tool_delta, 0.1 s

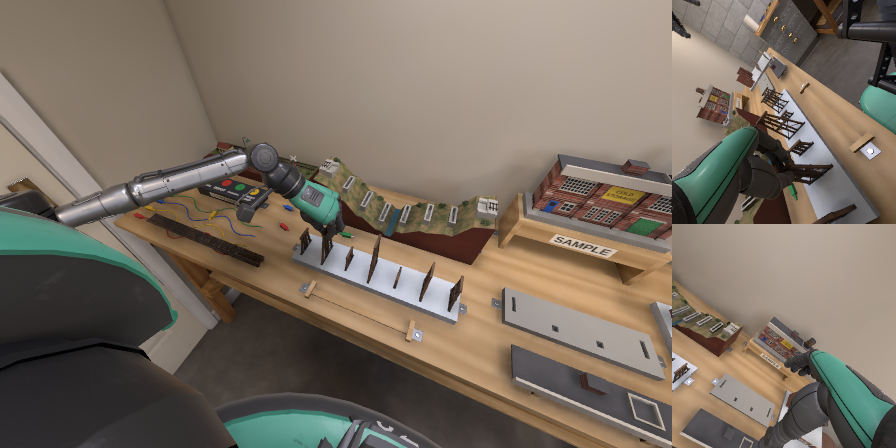R 435 169 145, 0 100 0, 41 0 91, 96, tips 15 -12 123, 21 106 124, 4 106 125, -13 107 122, -28 104 102. L -27 442 389, 11 96 24, -91 0 41, 0, tips 14 -40 124, 23 -55 125, 6 -55 125, -10 -40 64, -21 -39 57. Base. Head 24 46. Camera 1438, -1 73 68, 100 1 0

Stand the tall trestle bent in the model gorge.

R500500500 L499500496t502487494i499507498m500506497r500500497l501499498 B500500500
